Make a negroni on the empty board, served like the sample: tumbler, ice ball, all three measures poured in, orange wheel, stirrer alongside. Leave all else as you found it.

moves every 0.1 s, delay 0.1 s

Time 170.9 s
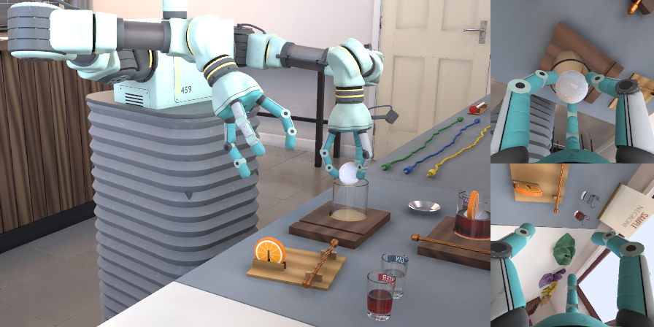C515 R508563503549577459559436451101t500432647i536521647m442533647e409514515 L556593570505599491548490413047t500531646i528484647m472484646e572543642

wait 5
L500498502
hold
hold
L500498502t500496499i495503499m505503499
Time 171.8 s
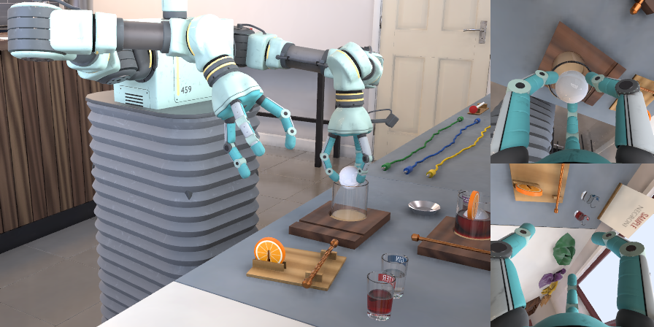C515 R508563503549577459559436451101t500432647i536521647m442533647e409514515 L556593570505599491548489413047t500531646i528484647m472484646e572544642

L500497502t500501500i499500500m501500500
L500496502t500502500i501499500m499499500
L501493502t500503500i502499500m498499500
L506484503498499500500t500504500i504498500m496498500
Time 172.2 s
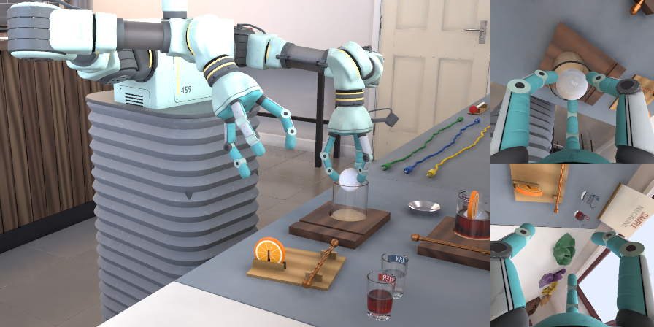C515 R508563503549577459559436451101t500432647i536521647m442533647e409514515 L556593570505599491548489413050t500532646i528484647m471484647e572544642

L515476505496496499500t500504500m497498500
L537479510490490499500t500503500
L558490515485484499500m499499500
L576503520480480500500t500501500e519530557
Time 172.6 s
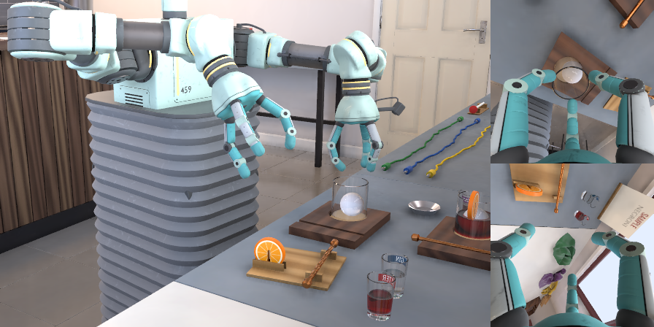C515 R507563502549577459559436451101t500432647i536521647m442533647e409514515 L565587572507598483555482418058t500537647i532482647m468482647e575542649

L583510522478479502500e514541560
L585513523476479505500e509543558
L585513523476479508500e503541552
R499499501 L585514523476480512500
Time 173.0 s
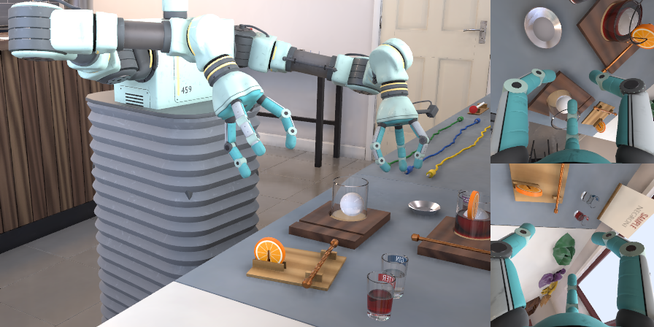C515 R508563503549577459559436451101t500432647i536521647m442533647e409514515 L588590577509593464571468437059t500537647i532482647m468482647e579551664

L582513522477481514500
L572512519479484514500
L557509516483488512500
L536506510489493508500
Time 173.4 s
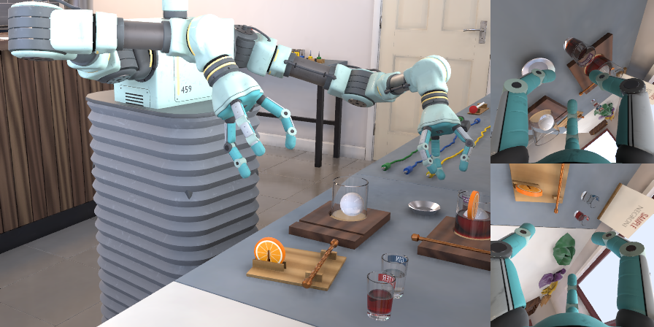C515 R508563503549577459559436451101t500432647i536521647m442533647e409514515 L616594583505581442587468463059t500537647i532482647m468481647e578563677

hold
L505500502
hold
hold
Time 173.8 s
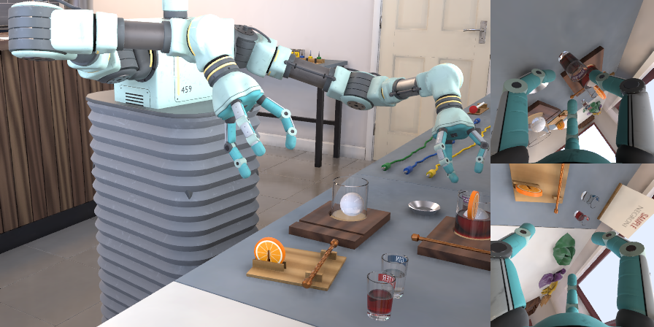C515 R508563503549577459559436451101t500432647i536521647m442533647e409514515 L621595585504578438589469467059t500537647i532482647m468481647e578564677

hold
hold
hold
L498498500
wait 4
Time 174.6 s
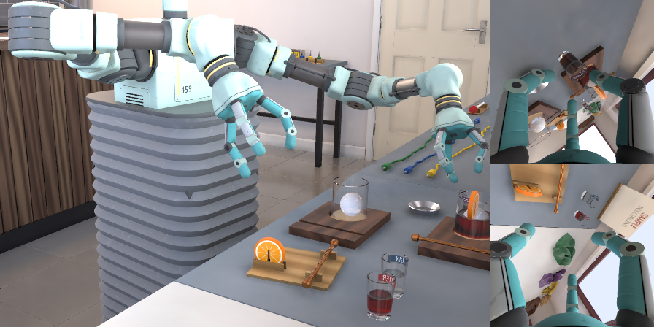C515 R508563503549577459559436451101t500432647i536521647m442533647e409514515 L620595584504579438589469467059t500537647i532482647m468481647e578564677

Lt500507500i497502500m495497500
hold
Lt500506500i497502500
Lt500503500i497502500m496498500
Li497502500
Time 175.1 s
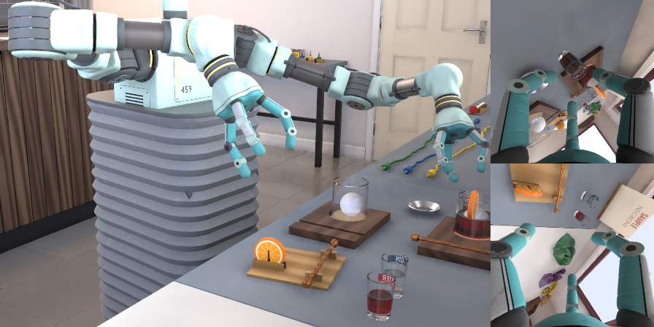C515 R508563503549577459559436451101t500432647i536521647m442533647e409514515 L620595584504579438589469467064t500544647i529484647m463479647e578563677

Li496502500
Li496502500
Li496502500
Li496502500
hold
Li498501500
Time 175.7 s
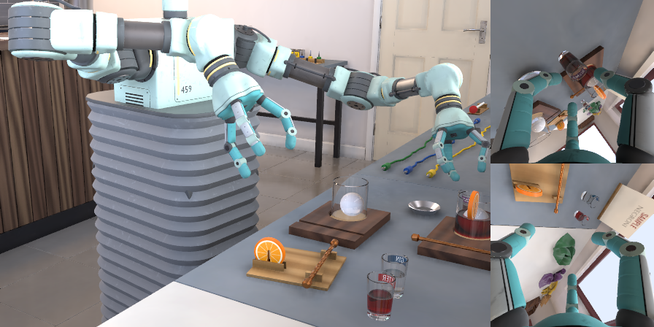C515 R508563503549577459559436451101t500432647i536521647m442533647e409514515 L620595584504579438589469467061t500545647i523487647m461478647e578563677

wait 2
L501511495
L502523490500499499500
L502536484
L502539482
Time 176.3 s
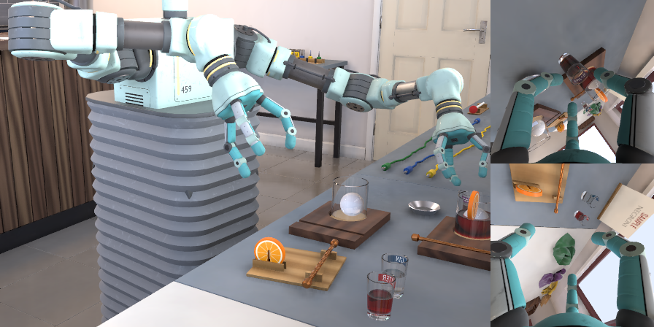C515 R508563503549577459559436451101t500432647i536521647m442533647e409514515 L621601582504579438589469467061t500545647i522488647m461478647e577566674

L502538483
L501533486
L500522491
hold
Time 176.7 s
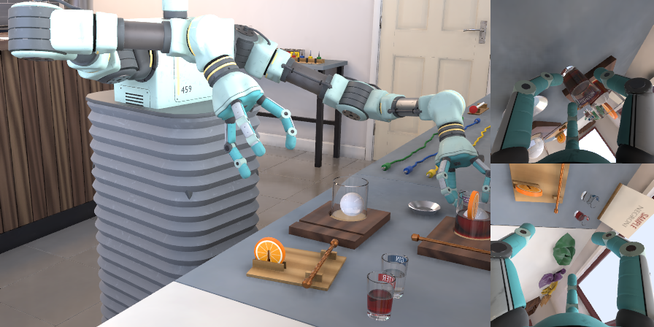C515 R508564503549577459559436451101t500432647i536521647m442533647e409514515 L622612577505579438589469467061t500545647i522488647m461478647e574569669

L499502499
hold
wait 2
Lt500490500i496502500m507504500
Lt500491501m506503501
